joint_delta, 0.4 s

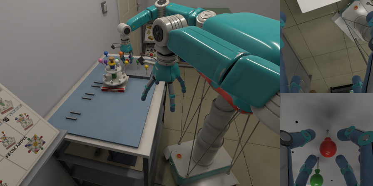R joints 70 82 -81 88 -82 73 -14, 465 -484 945, 0 0 -100, -83 -56 0, 45, tips 0 -29 123, 29 0 123, 0 30 123, -29 0 123. L joints 98 48 -69 100 -74 96 -16, 430 128 1125, 0 0 -100, 0 -100 0, 126, tips 0 73 123, 73 0 123, 0 -73 123, -73 0 123. Torso joints 479. Base. Camera 593 505 1473, -16 -75 -64, -97 24 -4

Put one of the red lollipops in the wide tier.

R499501500499500499497483t500511500i489500500m500489500r512500500 Lt500500500 B500500500
